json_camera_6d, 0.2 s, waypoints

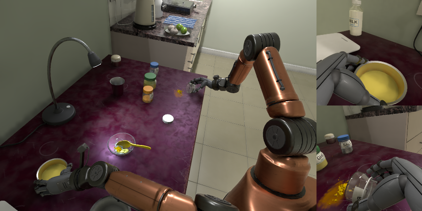R 194 -104 1069, -88 43 20, -16 -66 74, 66, tips 13 -1 105, 18 77 105, 3 78 105, -10 79 102. L -343 226 624, -58 0 81, 75 -38 54, 81, tips 12 14 101, 18 -91 103, 3 -91 105, -10 -91 101. Camera 634, 8 -76 -65
{"right": {"position": [0.194, -0.104, 1.069], "rotation": [-0.448, -0.618, -0.646, -0.155, -0.657, 0.737], "gripper": 0.066, "thumb": [0.013, -0.001, 0.105], "index": [0.018, 0.077, 0.105], "middle": [0.003, 0.078, 0.105], "ring": [-0.010, 0.079, 0.102]}, "left": {"position": [-0.343, 0.226, 0.624], "rotation": [-0.312, -0.923, -0.224, 0.749, -0.384, 0.540], "gripper": 0.081, "thumb": [0.012, 0.014, 0.101], "index": [0.018, -0.091, 0.103], "middle": [0.003, -0.091, 0.105], "ring": [-0.010, -0.091, 0.101]}}

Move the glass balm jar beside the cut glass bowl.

{"right": {"position": [0.194, -0.104, 1.069], "rotation": [-0.448, -0.618, -0.645, -0.155, -0.657, 0.737], "gripper": 0.058, "thumb": [0.013, 0.002, 0.105], "index": [0.018, 0.072, 0.105], "middle": [0.003, 0.073, 0.105], "ring": [-0.010, 0.074, 0.102]}, "left": {"position": [-0.343, 0.227, 0.624], "rotation": [-0.313, -0.923, -0.223, 0.749, -0.384, 0.540], "gripper": 0.075, "thumb": [0.012, 0.007, 0.104], "index": [0.018, -0.088, 0.104], "middle": [0.003, -0.091, 0.104], "ring": [-0.010, -0.085, 0.102]}}
